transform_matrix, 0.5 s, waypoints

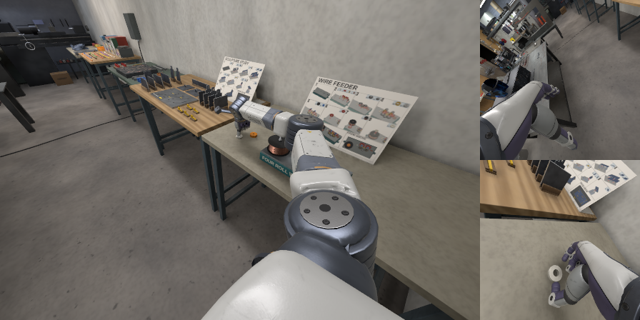R 569 -724 18, 0 0 -100, 47 -88 0, 31, tips 16 15 108, 16 79 110, 6 44 75, -10 40 66, -22 39 59. L 515 366 574, 0 0 -100, -100 0 0, 96, tips 15 12 123, 21 -106 124, 4 -106 125, -13 -107 122, -28 -104 102. Base. Head -55 40. Camera 99 -69 505, 45 -63 -64, -81 -58 0
right matrix: 0.881 0.473 0.003 0.569 0.473 -0.881 0.002 -0.724 0.003 0.000 -1.000 0.018; gripper: 0.031; thumb: 0.016 0.015 0.108; index: 0.016 0.079 0.110; middle: 0.006 0.044 0.075; ring: -0.010 0.040 0.066; little: -0.022 0.039 0.059
left matrix: 0.001 -1.000 0.000 0.515 -1.000 -0.001 0.000 0.366 0.000 0.000 -1.000 0.574; gripper: 0.096; thumb: 0.015 0.012 0.123; index: 0.021 -0.106 0.124; middle: 0.004 -0.106 0.125; ring: -0.013 -0.107 0.122; little: -0.028 -0.104 0.102
base: 0.000 0.000 0.000
head: -0.951 0.691

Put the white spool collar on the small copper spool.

right matrix: 0.881 0.473 0.003 0.569 0.473 -0.881 0.002 -0.723 0.003 0.000 -1.000 -0.004; gripper: 0.029; thumb: 0.016 0.017 0.106; index: 0.015 0.077 0.107; middle: 0.006 0.044 0.074; little: -0.021 0.039 0.059
left matrix: 0.000 -1.000 0.000 0.515 -1.000 0.000 0.000 0.366 0.000 0.000 -1.000 0.574
head: -0.950 0.690
